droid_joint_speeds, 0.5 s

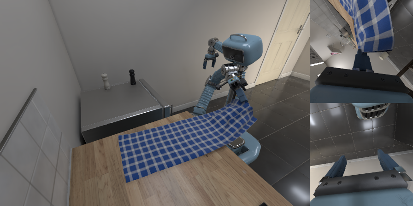R joints -12 12 16 63 -23 114 21, 425 -204 931, 0 0 -100, 0 100 0, 94. L joints 117 -73 -33 108 -33 56 53, -217 175 1018, -85 37 -37, -5 -76 -65, 2. Torso joints 238. Camera -575 806 1405, 77 -33 -55, -41 -91 -4

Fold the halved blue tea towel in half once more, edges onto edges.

[0.00, 0.00, 0.00, 0.00, 0.00, 0.00, 0.00, 0.00, 0.01, 0.00, -0.01, -0.01, 0.00, 0.00, 0.00, 1.00, 0.000]
